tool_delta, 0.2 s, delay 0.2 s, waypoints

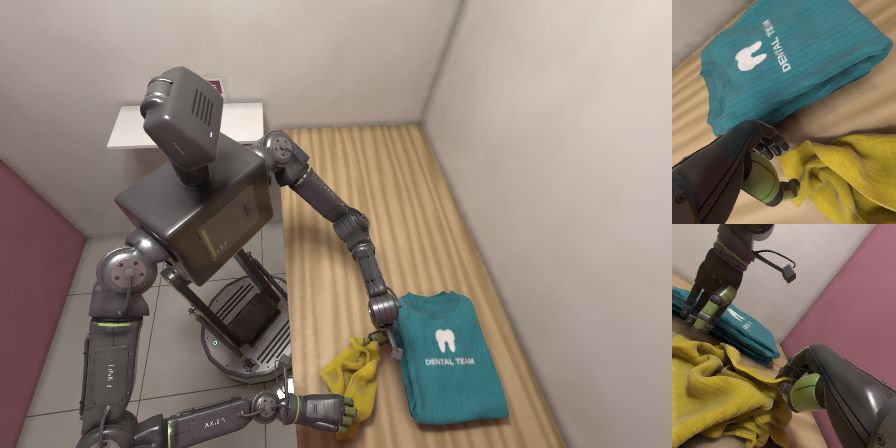R 94 938 69, 57 82 -2, 82 -57 -4, 0, tips 14 50 120, 22 58 126, 3 56 124, -13 51 122, -28 53 109. L 184 967 241, -42 89 -15, -87 -45 -20, 44, tips 15 -17 124, 21 -76 125, 4 -76 125, -12 -77 122, -27 -79 109. Base. Camera 1020, 6 82 57, 100 -7 0

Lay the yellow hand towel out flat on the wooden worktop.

R500500500t507528482i498475488m502489495r500501500l500501500 L500495509501500500500t500500500i500500500m499500500r499501500l500501500 B500500500
